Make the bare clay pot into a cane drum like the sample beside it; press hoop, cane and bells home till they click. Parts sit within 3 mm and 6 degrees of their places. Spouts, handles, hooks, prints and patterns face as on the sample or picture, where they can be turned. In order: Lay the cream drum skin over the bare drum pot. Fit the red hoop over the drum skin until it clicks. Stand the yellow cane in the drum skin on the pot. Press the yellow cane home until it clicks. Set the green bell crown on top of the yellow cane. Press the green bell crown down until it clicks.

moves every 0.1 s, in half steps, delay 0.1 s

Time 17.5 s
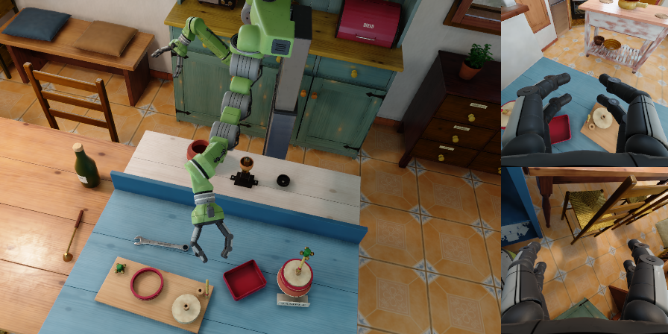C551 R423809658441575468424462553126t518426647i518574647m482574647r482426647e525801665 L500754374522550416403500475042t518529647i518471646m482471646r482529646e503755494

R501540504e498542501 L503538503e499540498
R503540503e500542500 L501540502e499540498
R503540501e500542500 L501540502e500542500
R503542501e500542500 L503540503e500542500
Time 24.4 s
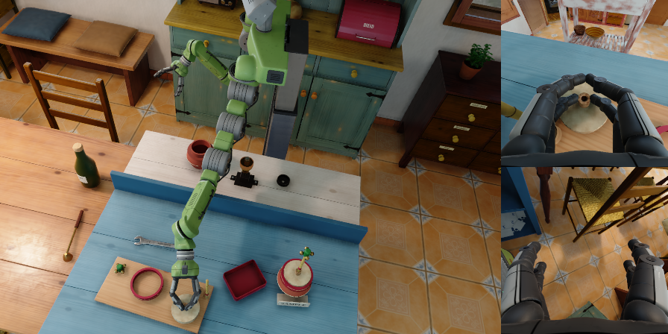C551 R423839659441574468424462553126t518426647i518574647m482574647r482426647e524834666 L478823361507547412400500492000t518508646i518495646m482484646r482516646e497789490

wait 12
R503494501 L503492503
R503482501e500482500 L503478503e502484499
R503464501e500464500 L503462503e502464499
R503450501e500452500 L503446503t500498499e501452497
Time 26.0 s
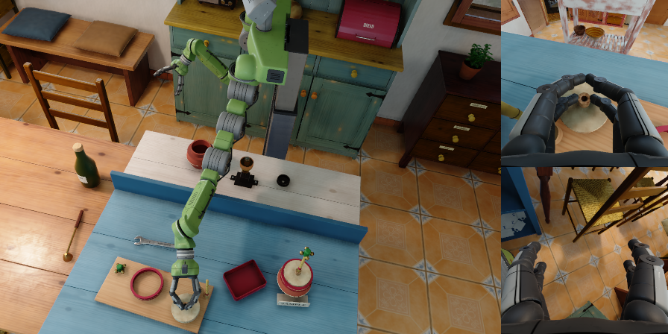C551 R423836659441574468424462553126t518426647i518574647m482574647r482426647e524833666 L478820361507547412400500493000t518508646i518495646m482484646r482516646e497788490

R503446501e496450501 L503444503e500452500
R501448502e496452501 L501444504e499452498
R501452502e498454501 L501450504i500503499e499452498
R501458502e502456499 L501458504e501452497
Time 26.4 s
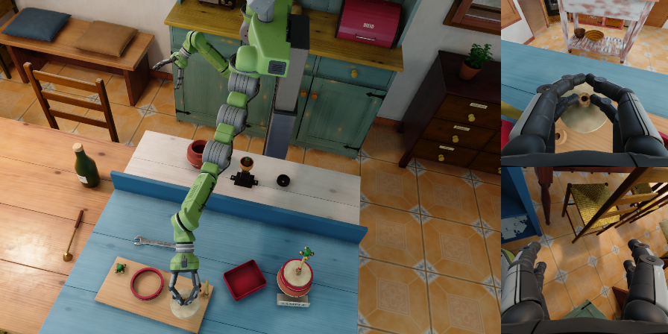C551 R423825659441575468424462553126t518426647i518574647m482574647r482426647e523822666 L478809361507547412400500492000t518508646i518495646m482484646r482516646e497778490

R503468501e506460498 L503466501e501454497
R503484501e506478498 Le502470499
L503494503
Li500504498
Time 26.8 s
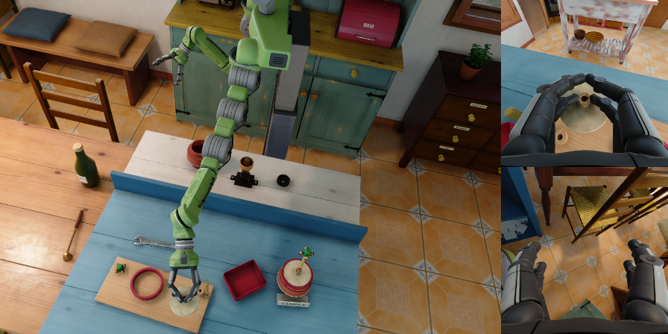C551 R423820659441575468424463553126t518426647i518574647m482574647r482426647e524815666 L478804361507547412400500492000t518508646i518494646m482484646r482516646e497770490

hold
hold
hold
hold
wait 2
